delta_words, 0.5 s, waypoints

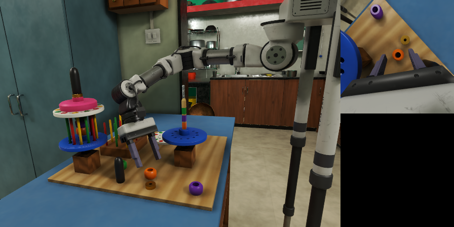R -78 301 612, 32 88 -35, -75 1 -66, 60. Base. Camera 1172, -1 25 97, 100 4 0

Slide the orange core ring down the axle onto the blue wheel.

R right 2 down 37 away 1 tipaway 0
